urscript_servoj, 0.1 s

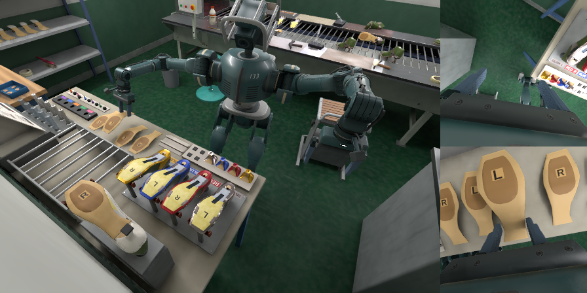R joints 123 113 -113 104 78 -85 4, 315 -590 881, 27 -6 -96, -20 -98 0, 52. L joints 133 38 -128 52 121 -103 6, 535 393 1127, 0 0 -100, 0 -100 0, 110. Torso joints 318. Base. Camera 1029 218 1620, -65 -22 -72, -35 94 3
servoj([2.1533, 1.9714, -1.9752, 1.8184, 1.3688, -1.4763, 0.0725]) # right
rq_move(136) # right
servoj([2.3140, 0.6660, -2.2315, 0.9072, 2.1043, -1.8047, 0.1127]) # left
rq_move(0) # left
set_torso([0.318])
set_base([0.000, 0.000, 0.0000])

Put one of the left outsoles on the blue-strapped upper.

servoj([2.1617, 1.9049, -1.9313, 1.8928, 1.3960, -1.5318, 0.1992]) # right
rq_move(162) # right
servoj([2.3127, 0.6658, -2.2315, 0.9063, 2.1044, -1.8041, 0.1122]) # left
